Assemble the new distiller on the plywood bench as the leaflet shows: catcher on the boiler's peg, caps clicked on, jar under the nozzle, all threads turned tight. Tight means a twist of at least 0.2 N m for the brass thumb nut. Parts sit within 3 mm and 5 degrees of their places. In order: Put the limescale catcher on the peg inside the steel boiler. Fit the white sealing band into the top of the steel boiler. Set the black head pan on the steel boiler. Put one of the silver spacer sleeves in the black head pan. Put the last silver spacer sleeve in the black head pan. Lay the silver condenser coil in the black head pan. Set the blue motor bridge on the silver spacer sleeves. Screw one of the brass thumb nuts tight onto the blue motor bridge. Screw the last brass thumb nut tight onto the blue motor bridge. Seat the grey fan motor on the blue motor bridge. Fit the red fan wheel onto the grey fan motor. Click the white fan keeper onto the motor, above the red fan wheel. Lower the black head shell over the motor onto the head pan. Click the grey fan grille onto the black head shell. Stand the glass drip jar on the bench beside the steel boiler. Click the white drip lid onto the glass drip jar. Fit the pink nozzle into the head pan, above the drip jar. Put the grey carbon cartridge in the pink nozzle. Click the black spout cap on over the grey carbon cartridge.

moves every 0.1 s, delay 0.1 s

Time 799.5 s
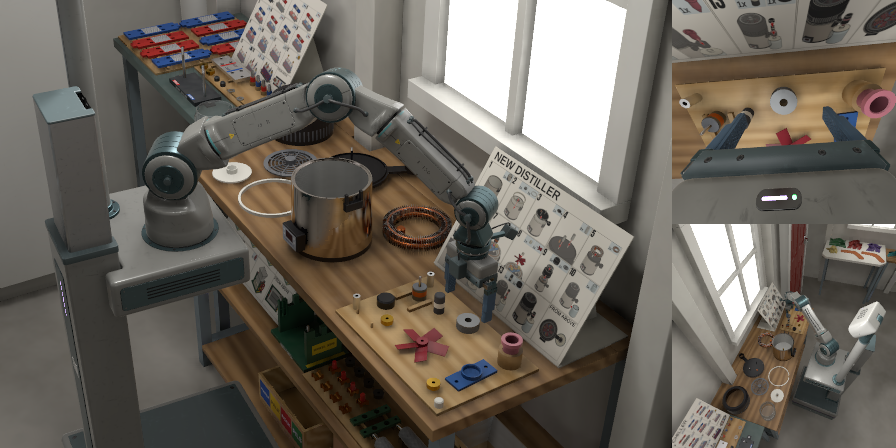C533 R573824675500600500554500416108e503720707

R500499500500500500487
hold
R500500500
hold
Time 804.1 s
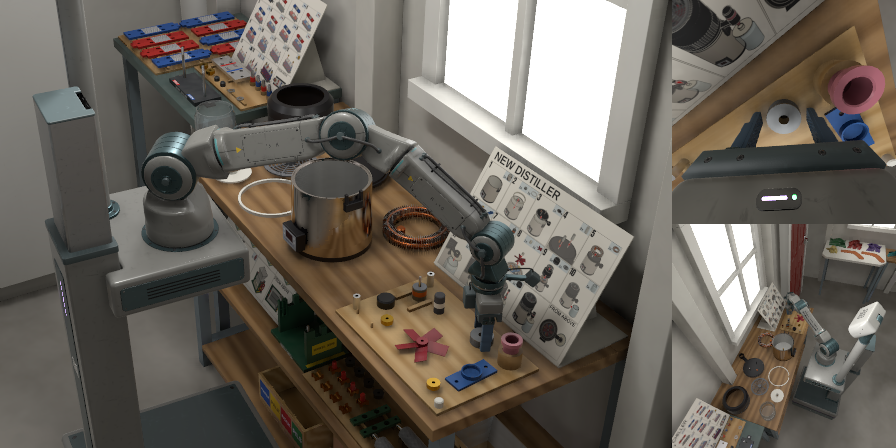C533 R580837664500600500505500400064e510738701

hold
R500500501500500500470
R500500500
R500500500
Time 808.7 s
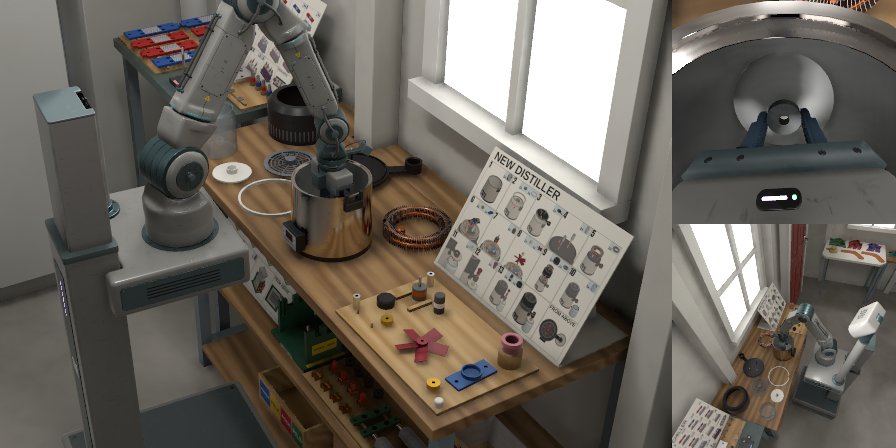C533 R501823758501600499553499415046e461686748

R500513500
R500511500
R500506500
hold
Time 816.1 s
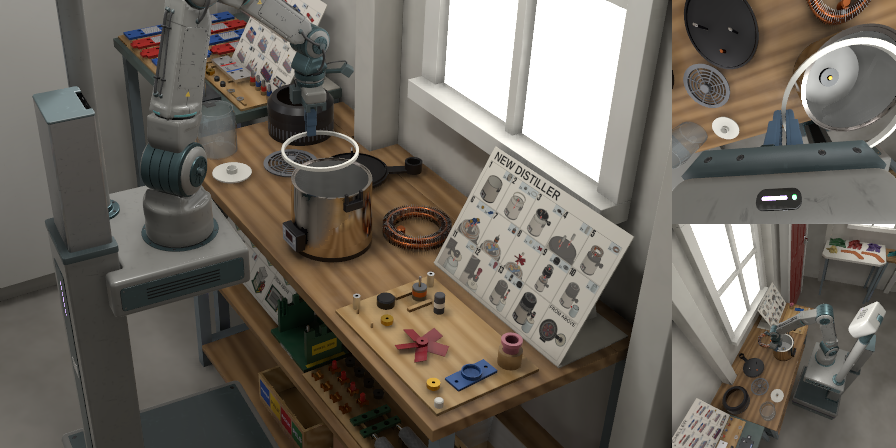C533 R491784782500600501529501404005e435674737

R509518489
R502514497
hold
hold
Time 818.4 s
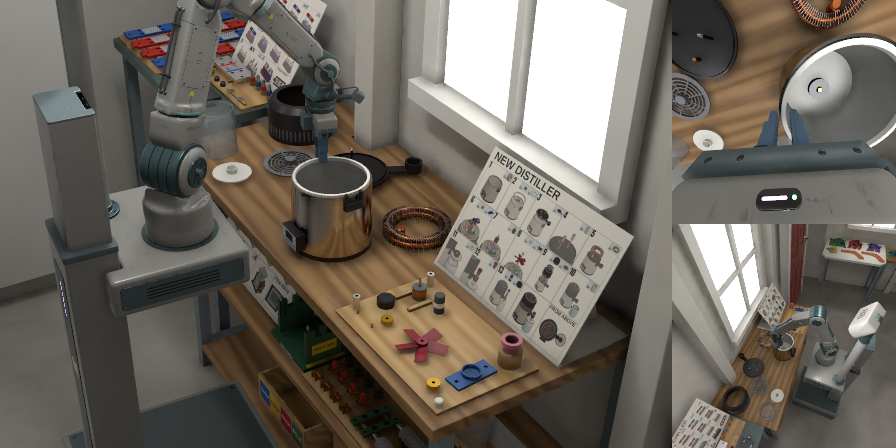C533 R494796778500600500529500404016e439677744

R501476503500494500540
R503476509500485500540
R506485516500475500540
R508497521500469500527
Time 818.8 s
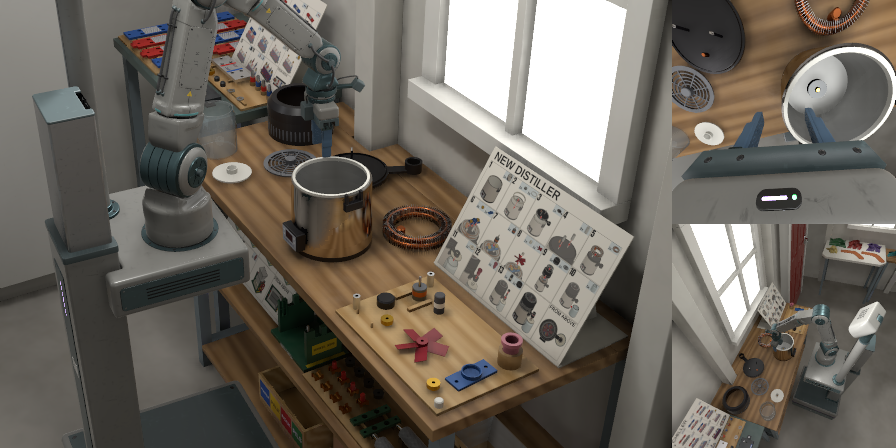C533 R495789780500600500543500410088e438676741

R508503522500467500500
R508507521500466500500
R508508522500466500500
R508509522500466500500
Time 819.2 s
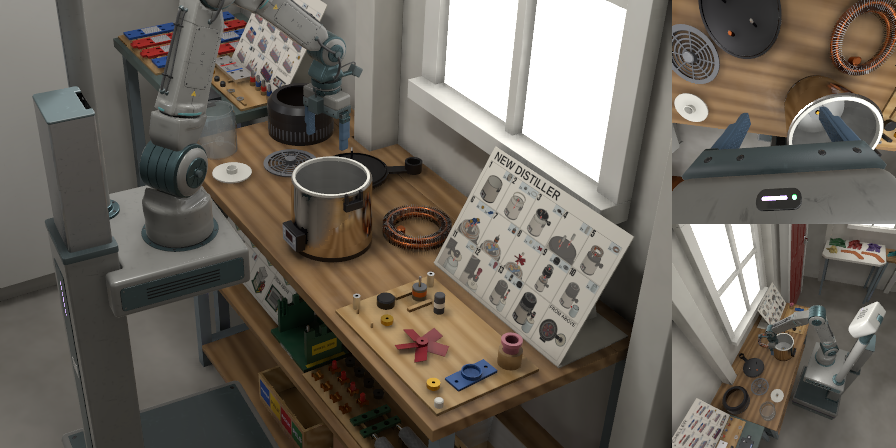C533 R498790790500600500579500439100e443678747

R508509522500467500500
R508510521500467500500
R508510521500466500500
R508510522500466500500
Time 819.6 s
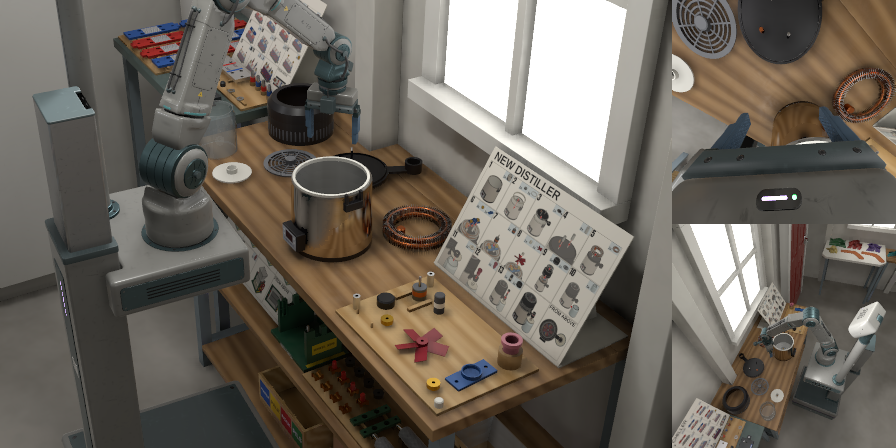C533 R501794799500600500598500483100e449682752

R508511522500466500500
R508511522500466500500
R507511522500467500500e513512513
R508510521500467500500
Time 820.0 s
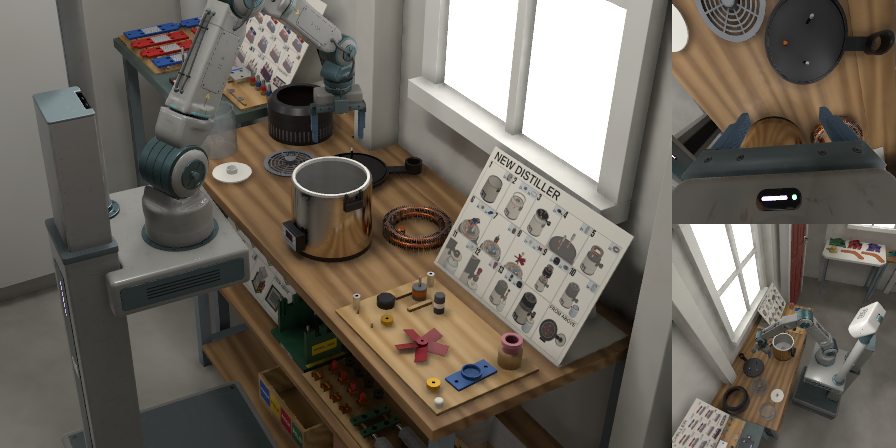C533 R504798808500600500595500531100e455688757

R507511522500466500500
R508511521500466500500
R508510521500466500500
R508510522500467500500
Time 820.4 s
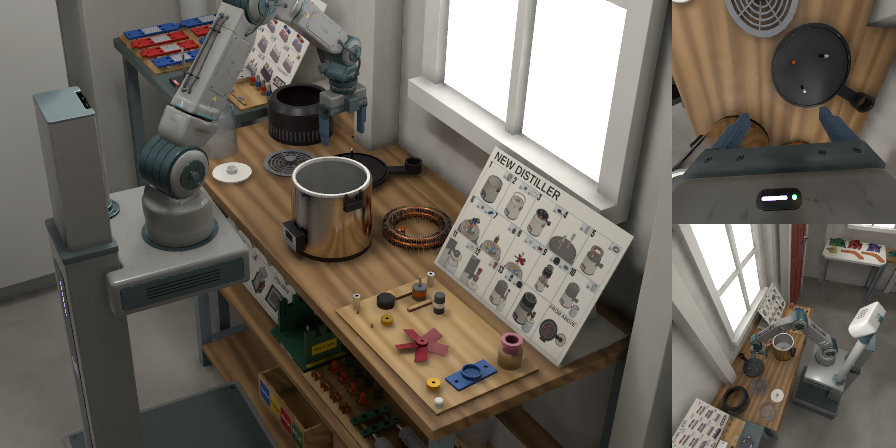C533 R507803817500600499570501571100e462693762

R508510522500467500500
R508511522500466500500
R508511522500466500500
R508514521501468500500
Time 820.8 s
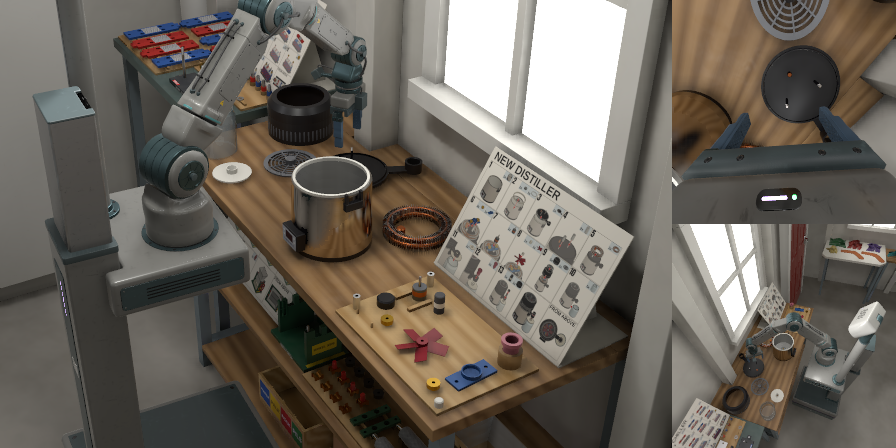C533 R510807826500600499529501596100e469701765

R507518519501471500500
R505521513500479500500
R502521508500488500500
R500514503500495500500
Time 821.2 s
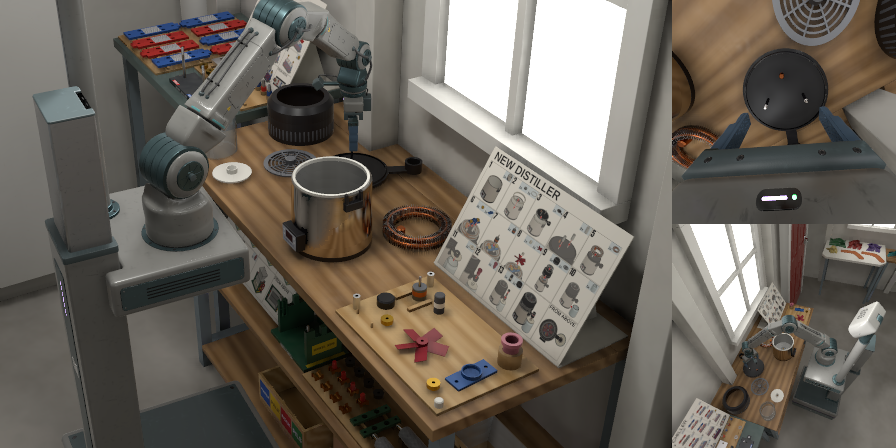C533 R512813832500600500495500600100e474707768

hold
hold
hold
hold
R500511498e499503504
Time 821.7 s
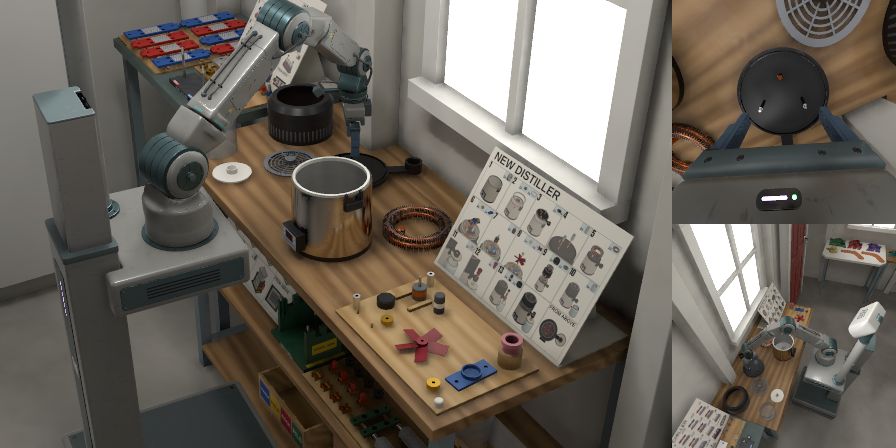C533 R512817833500600500491500600100e475709769

R500522497
R500528497500499500500
R501526498
R500523499
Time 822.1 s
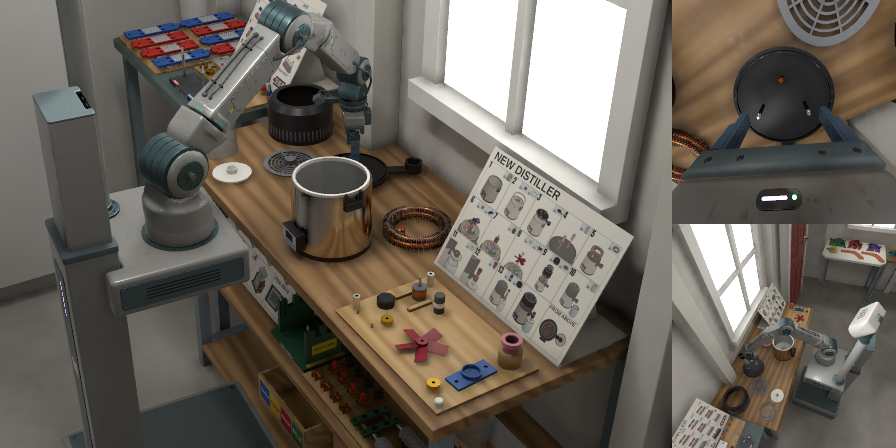C533 R512824832500600500490500600100e476712771

R499521500
R500513501
hold
hold
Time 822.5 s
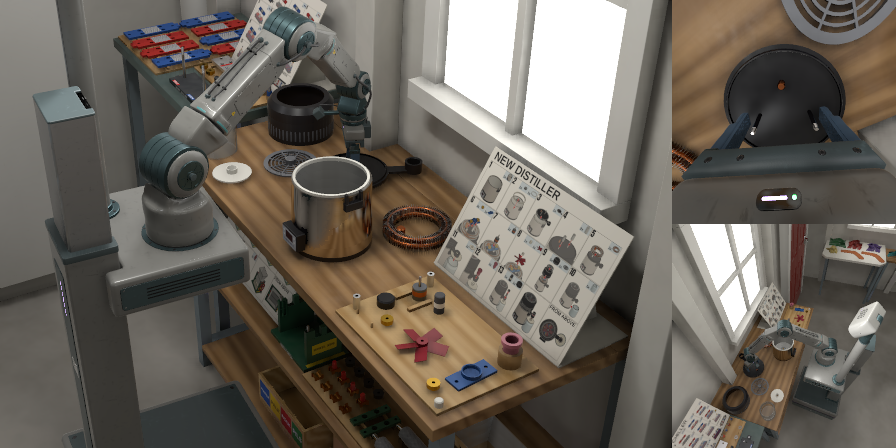C533 R512832832500600500490500599100e478717774

hold
hold
R500500499500500500468
hold
hold
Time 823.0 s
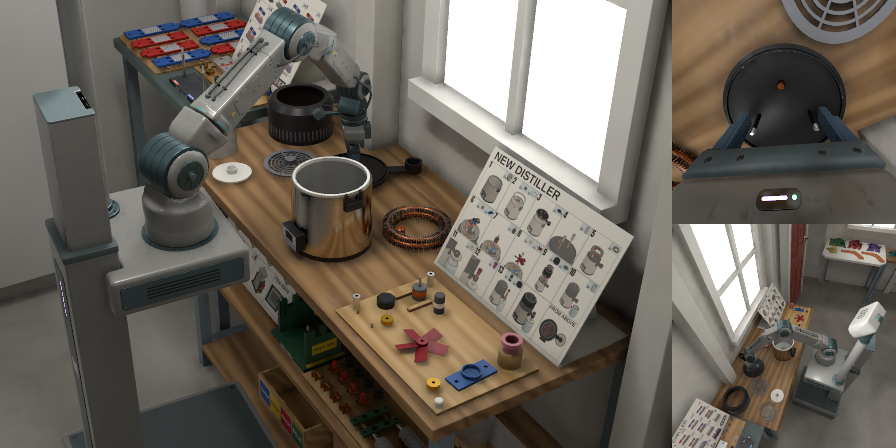C533 R512832832500600500490500599081e478717773

hold
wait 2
R500486499500501500500
R500471497500502500500
R499453490500505500500
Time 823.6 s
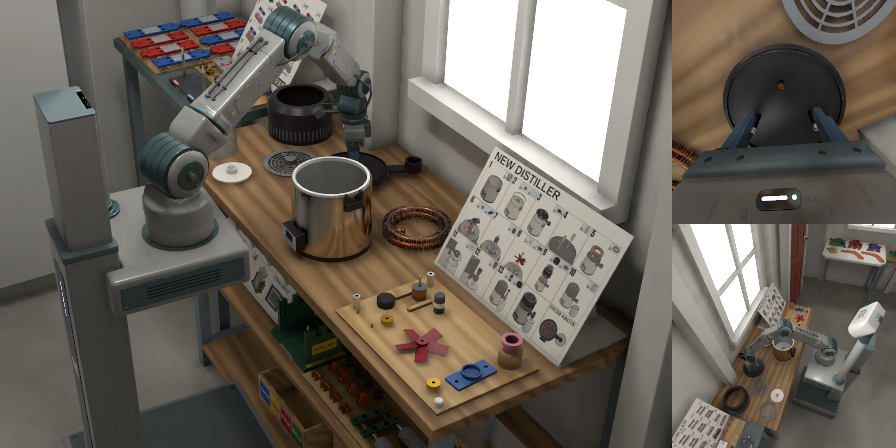C533 R512829832500600500491500600082e477716773

R497443481500509500500
R495438474500512499500
R494439470500514499500
R494441466500516500500
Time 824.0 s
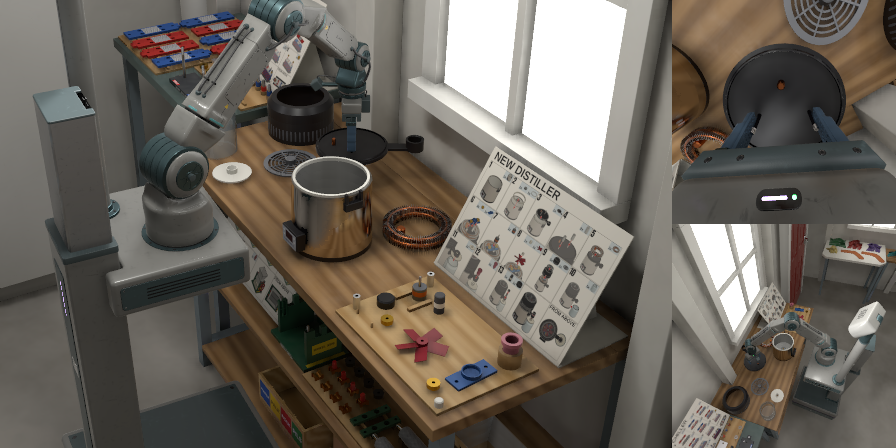C533 R511804822500600500507500600082e469697760

R494443462500518501500
R494447457500521500500
R492453452500523500500
R491467445500526500500
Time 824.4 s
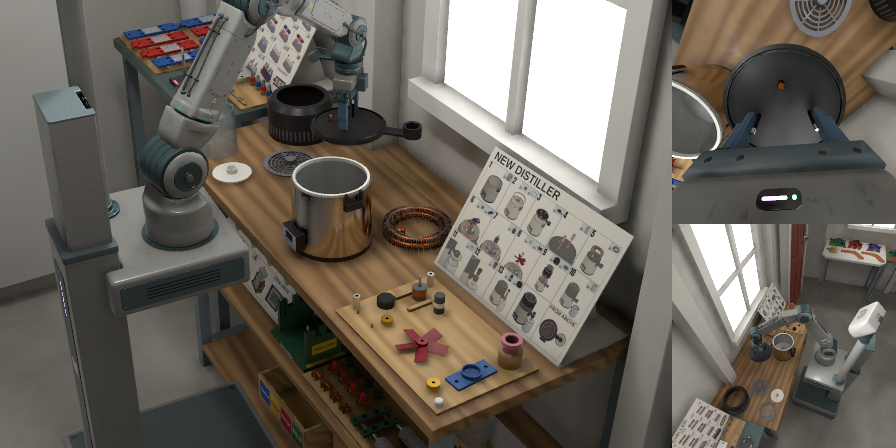C533 R509785808500600501531499595082e460686749

R490480438500529500500
R489492435500531500500
R489497435499531500500
R490501442499528501500
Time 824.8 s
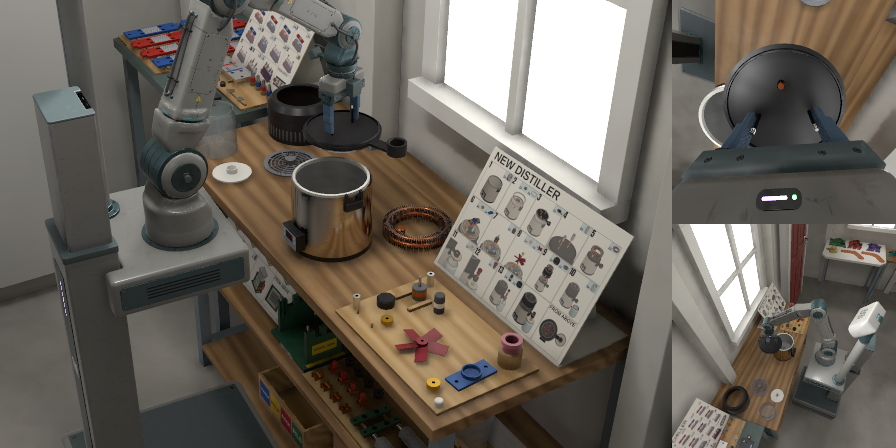C533 R505778780501600501570499571082e445675732

R492505452500523501500
R495512470500514500500
R498517485499506500500
R500513496499502500500
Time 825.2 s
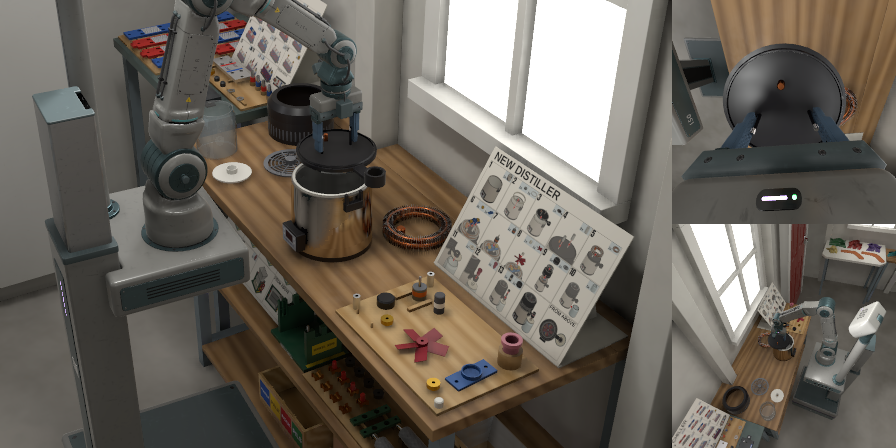C533 R503782766500600500584500554082e441673727

hold
hold
R499499500
hold
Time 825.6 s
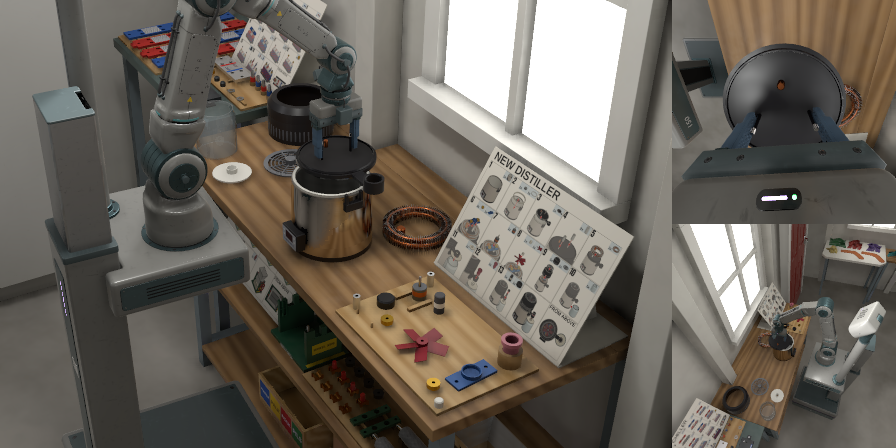C533 R503784766500600500585500553082e442673728

hold
hold
R496499489
R493500479499501500500
R492504478499502500500
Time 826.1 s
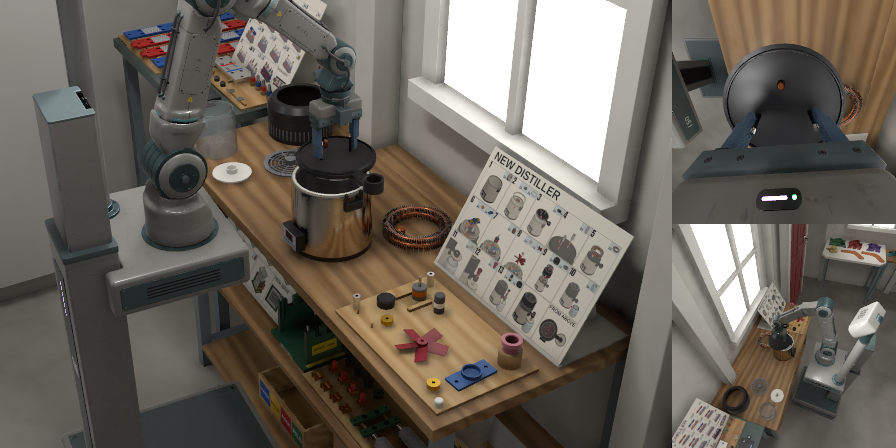C533 R502784765500600500585500553082e441673727

R495509487
R498511495
R500509498
R500508499
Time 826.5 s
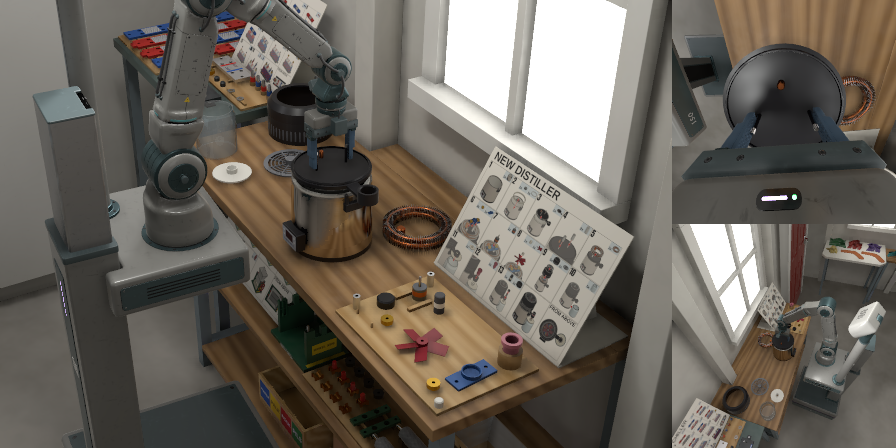C533 R500787758500600499586501552082e440673726

R500509500
R500506500
hold
hold
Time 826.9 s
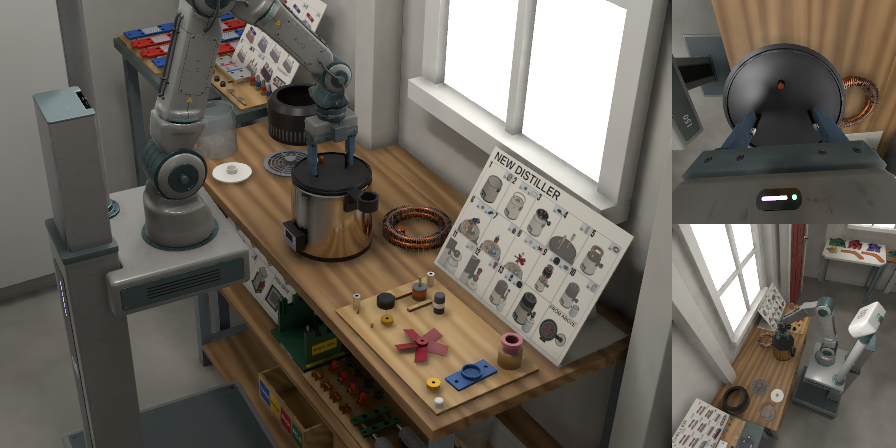C533 R500791758500600499586501552082e442673727

hold
R500499500
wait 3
R500500500500500500512
hold
hold
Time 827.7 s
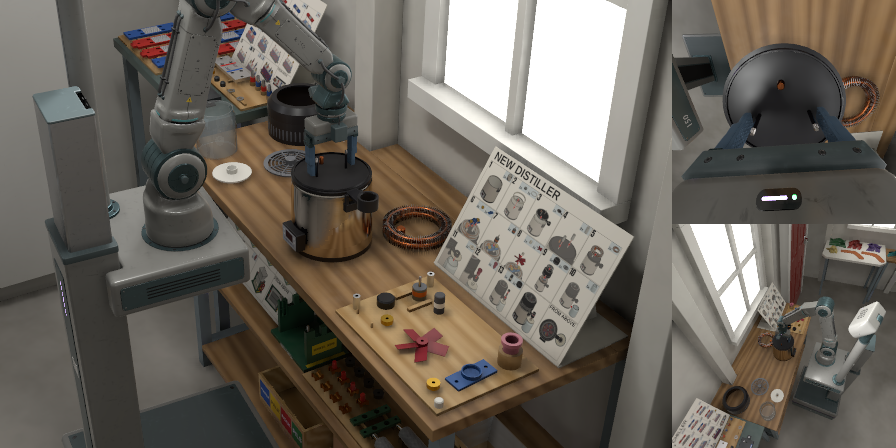C533 R500791758500600499586501552094e442673727

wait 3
R500488500
R500475499
R500464495500501500500
R502463489
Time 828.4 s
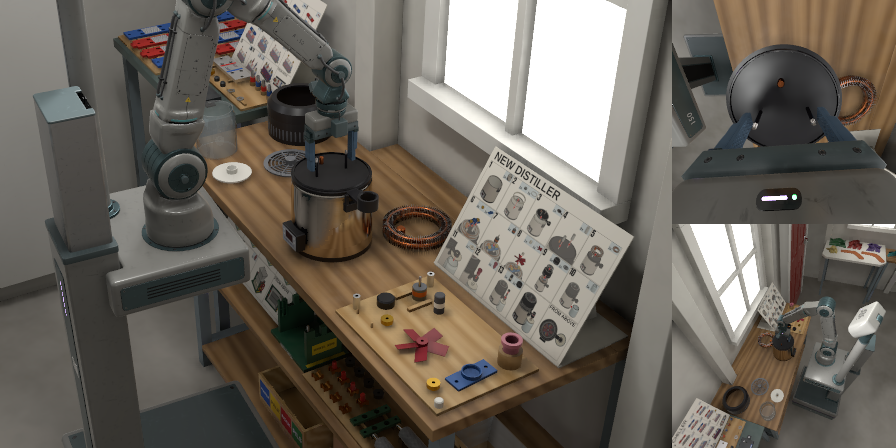C533 R500786758500600499586501552094e439673725

R505475474500503501500
R508490459500505501500
R510502446500508500500
R511506441500508500500
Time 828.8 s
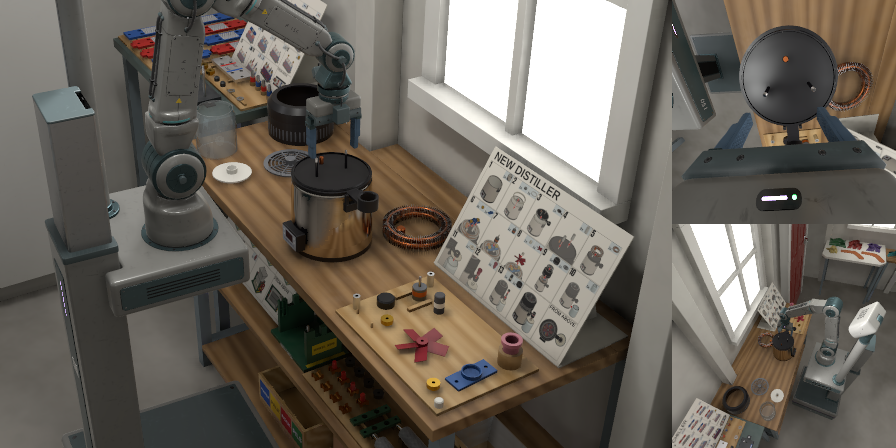C533 R503776746499600499588501547094e432671720

R512508438500508500500
R512511438500509500500
R511518440500509500500
R510526444500508499500
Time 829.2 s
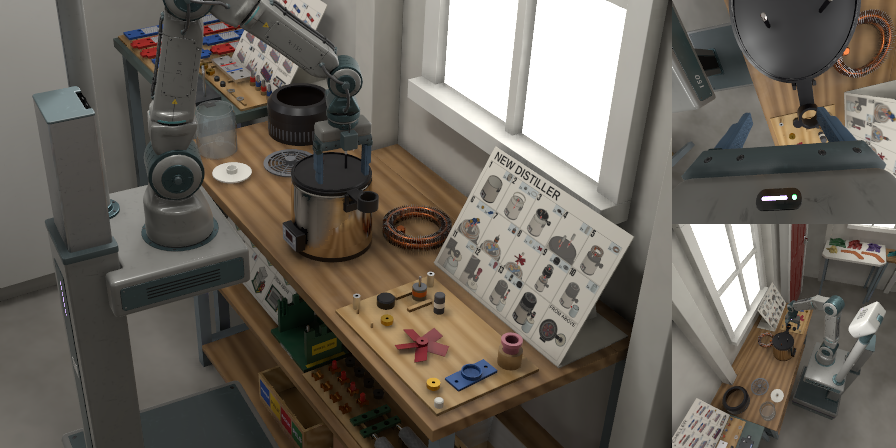C533 R508779724499600500593501537094e435671717

R510537451499506499500
R508547459499505500500
R507553465499504500500
R506555469500504499500
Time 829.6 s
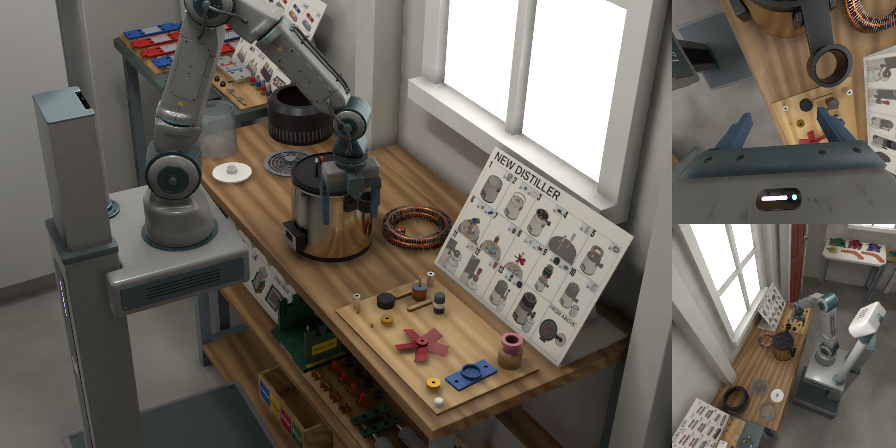C533 R512793703499600500596500528094e449674716

R505555474500504499500
R504552479
R504542487499502500500
R502529494
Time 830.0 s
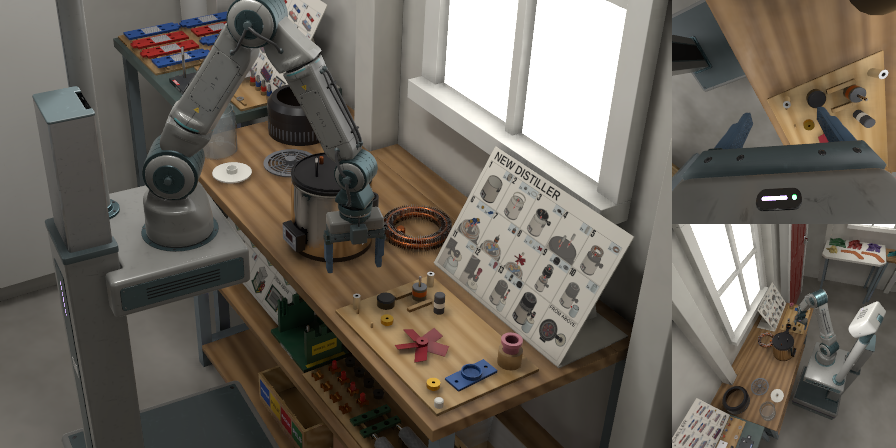C533 R515818691500600500597500523094e472686709

R500515499
hold
hold
hold
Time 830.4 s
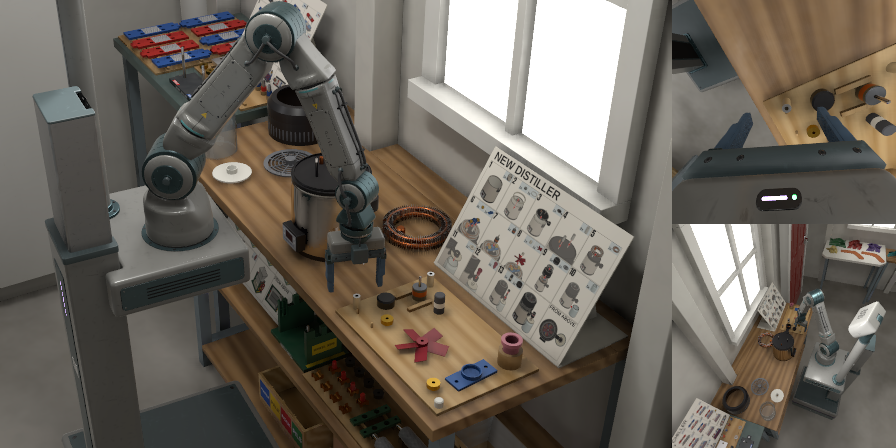C533 R515824690500600500598500522094e475688708

hold
R501500500500500500460
R500500500500500500460
R500500500500500500460
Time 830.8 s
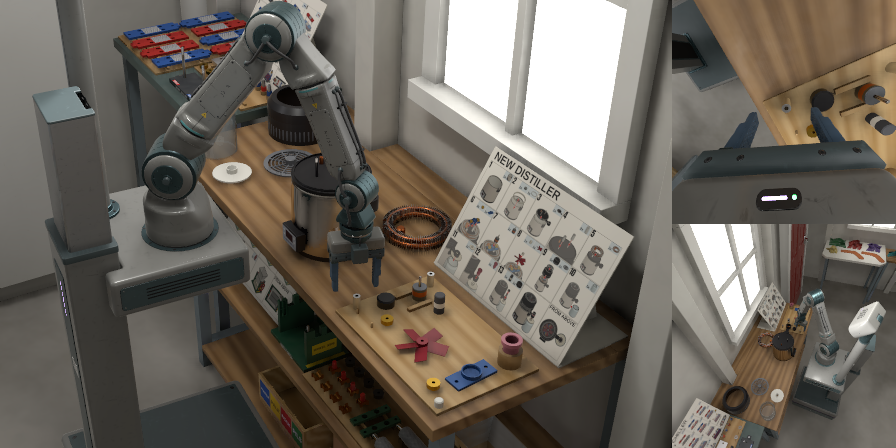C533 R515824690500600500598500522060e475688708

R500499500500500500478
hold
R500500500
R500502500
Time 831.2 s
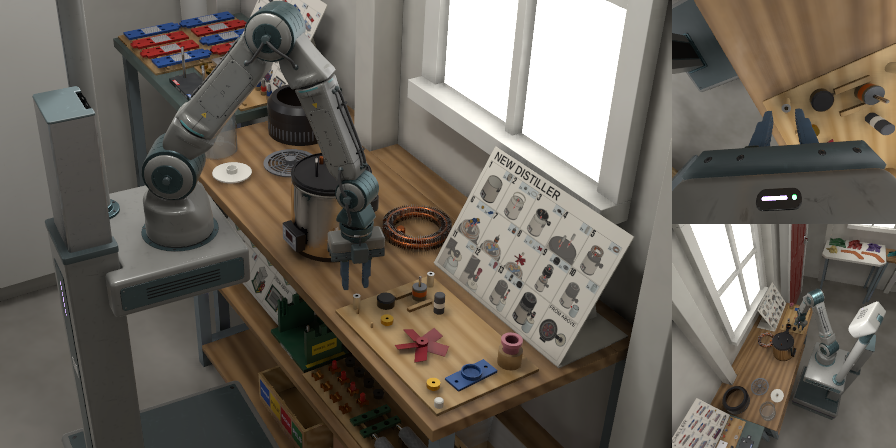C533 R515823690500600500598500522032e475688708

R501508500
R503515500
R503519500
R502520501
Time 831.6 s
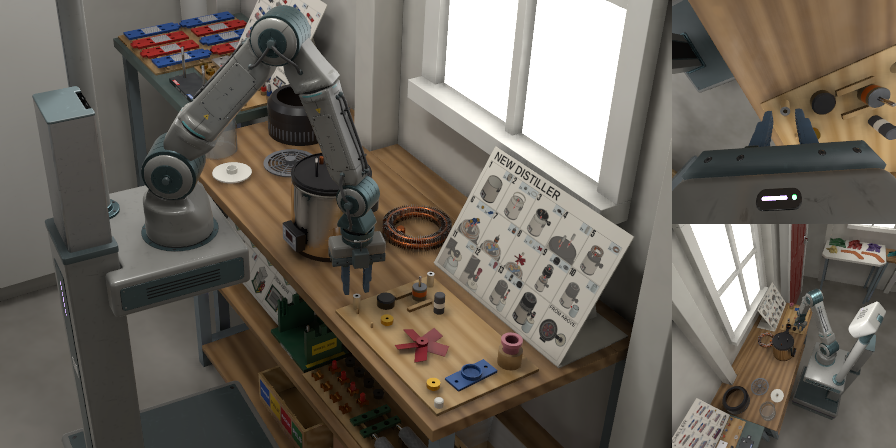C533 R516828690500600500598500522032e477690707

R500518501
R500515500
hold
R500503500
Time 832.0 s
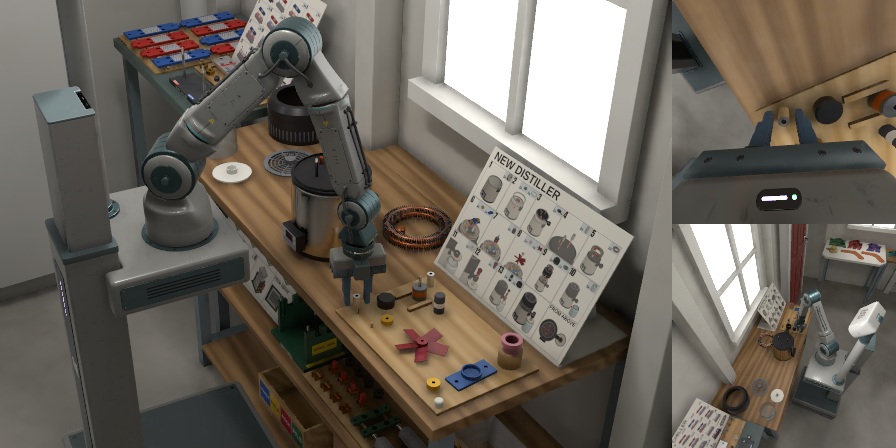C533 R516834690500600500598500522032e483695705

hold
R499500500
hold
hold
R500500500500500500468
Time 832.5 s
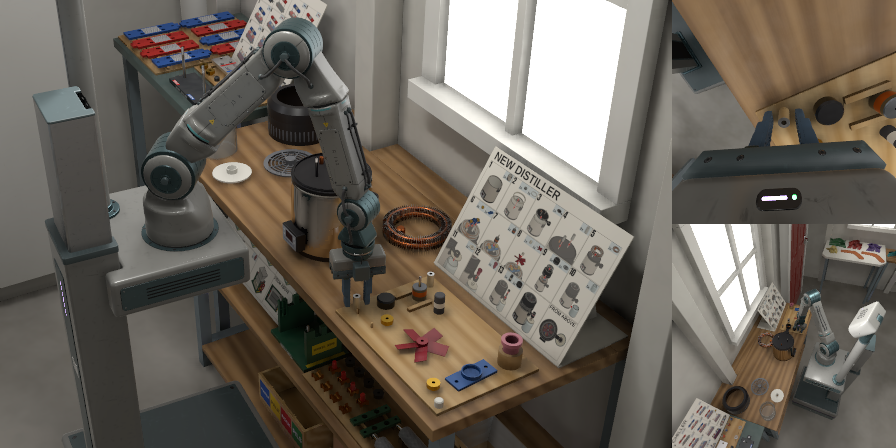C533 R516835690500600500598500522032e483695705

hold
hold
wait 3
R500487501
R500472503
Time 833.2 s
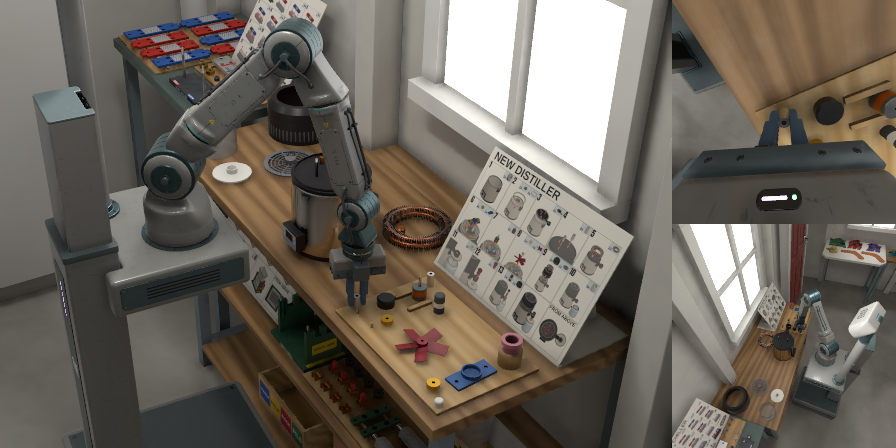C533 R516835690500600500598500522014e483695705

R499455510500502500500e468473521
R498446517500505500500e460470526
R499441523500507500500e453469526
R498440526500508500500e451473521
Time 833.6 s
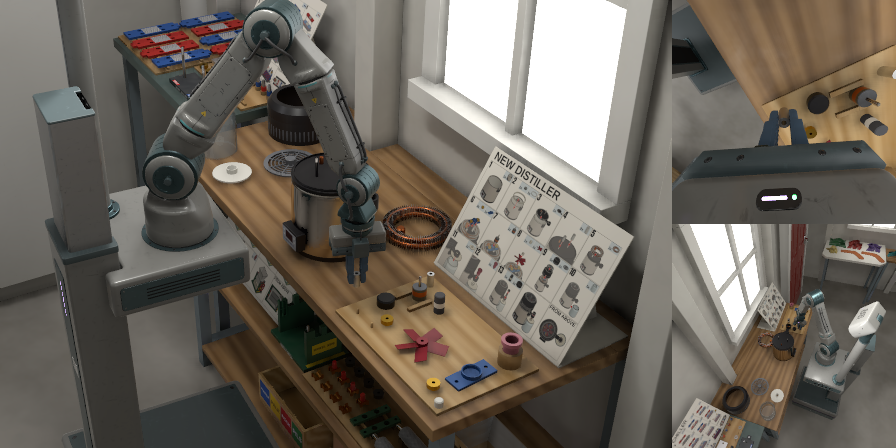C533 R516819694500600500598500519014e471685712

R497441529501508500500
R497442531501509500500
R497445535500510501500
R498448539500511501500
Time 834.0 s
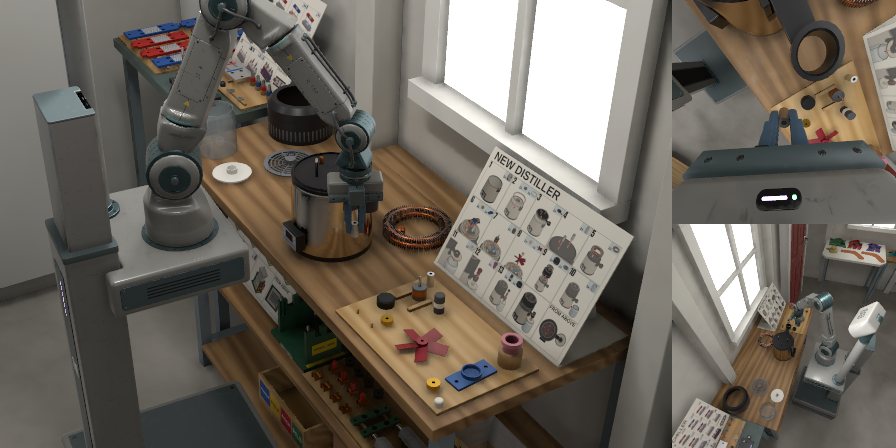C533 R514791707501600500600499506014e446674718

R497455546500513500500
R497463552500514500500
R496478559500516500500
R496490563500517501500
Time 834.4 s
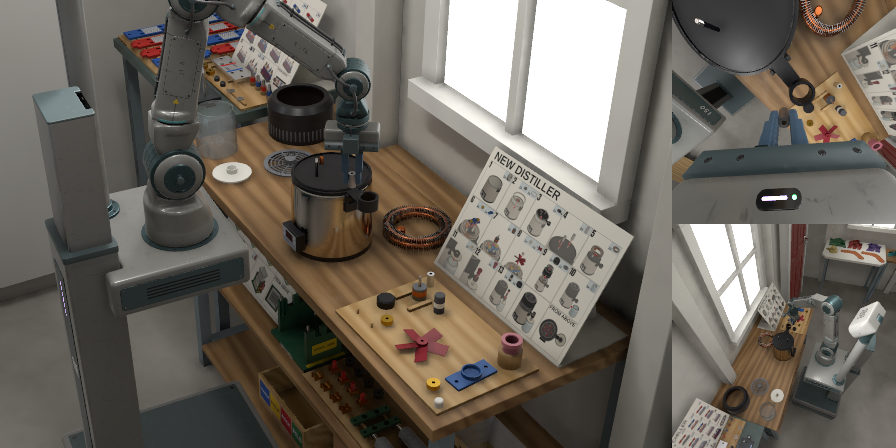C533 R512775724501600500599499490014e436671719

R496493565501518500500
R495490563501518500500
R495493555501516500500
R497500545501513500500
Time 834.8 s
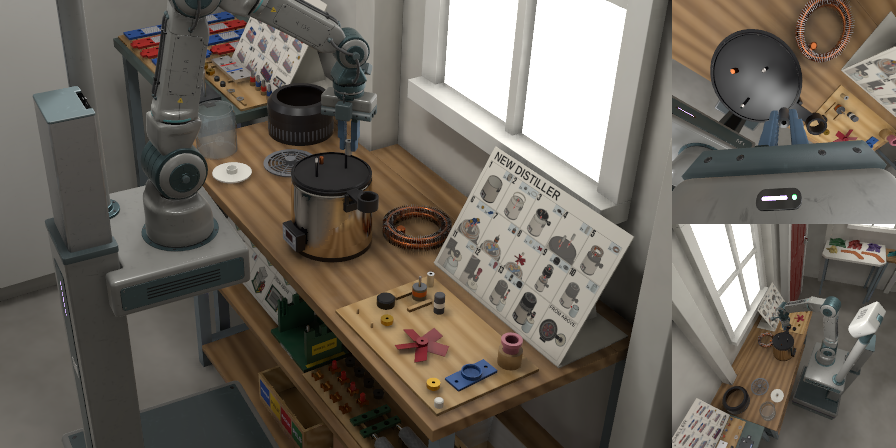C533 R510771750500600500594500466014e436672723

R499510528501508500500
R499516513
R499513503500501500500
R500506500
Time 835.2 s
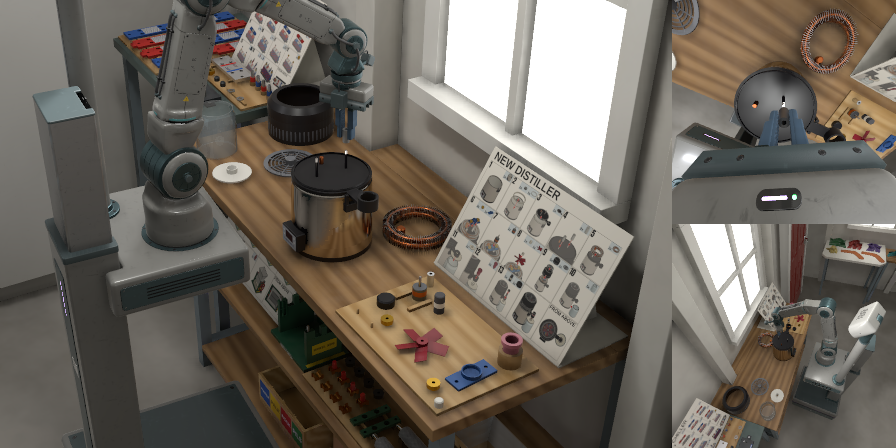C533 R508774763500600500589500454014e439673727

hold
hold
hold
R501505500
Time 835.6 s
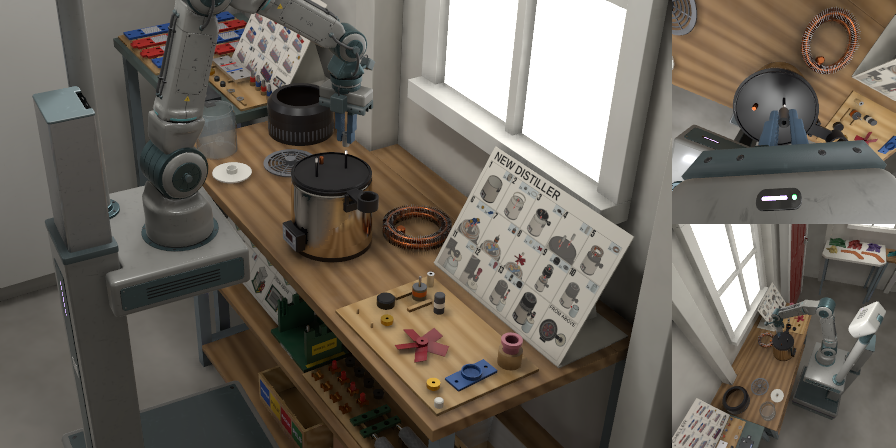C533 R508775763500600500589500454014e440673728

R501510500499500501500
R501512500
R500510500
R499513500
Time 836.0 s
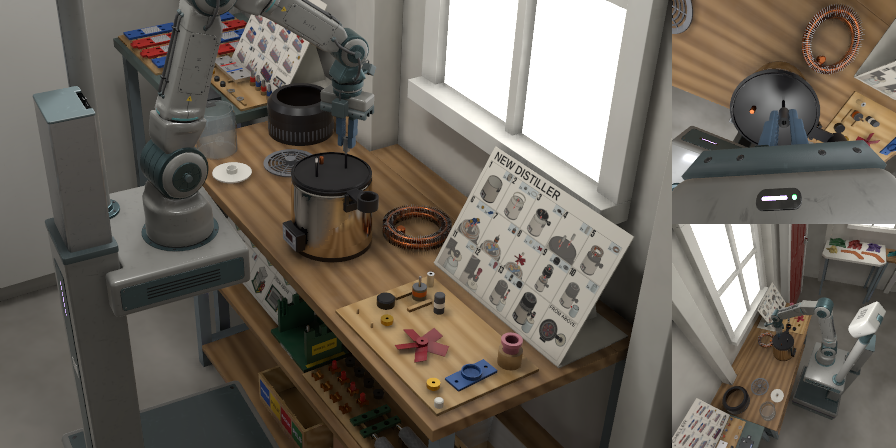C533 R509779763499600499589501454014e442674729

R500517500
R501520500
R500519500
R500516500
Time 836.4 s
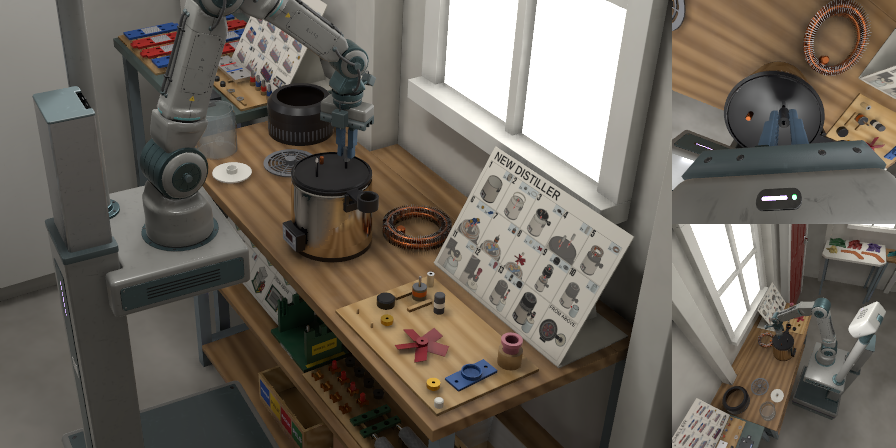C533 R509787763499600499589501454014e446675732

R500512500
R500507500
hold
hold
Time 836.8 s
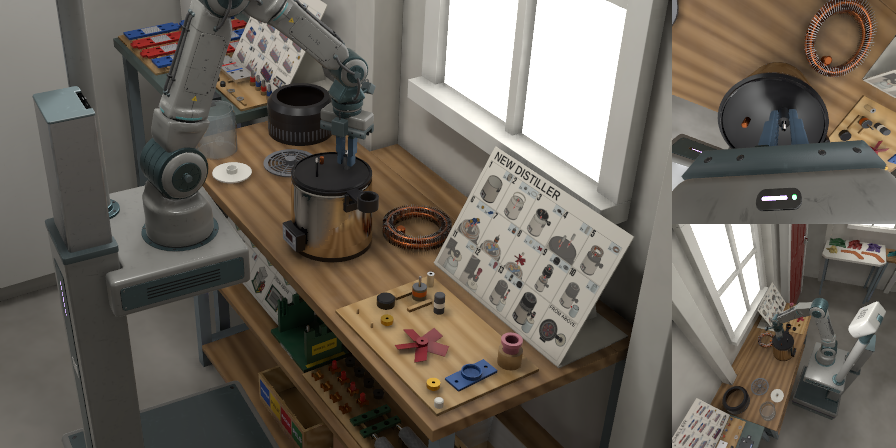C533 R509790763499600499589500454014e448676733

R500501500500500500512
hold
hold
hold
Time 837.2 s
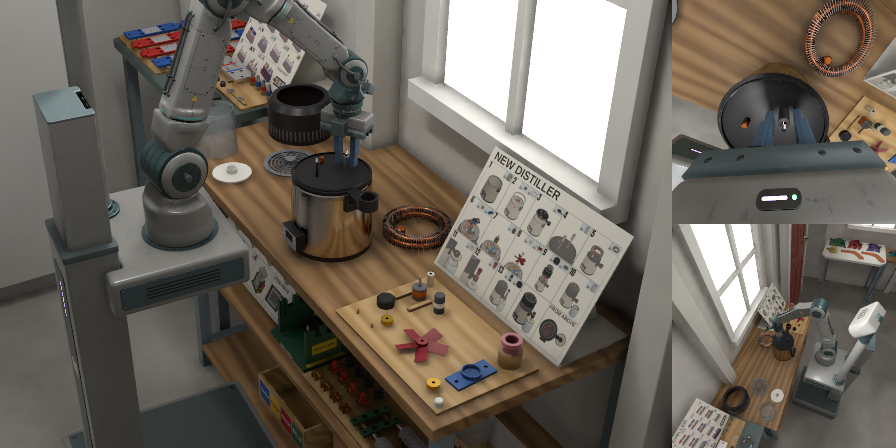C533 R509790763499600499589500454026e448676733

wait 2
R500487500500500500506
R501474499
R506466493500502500500
R513469484500504500500
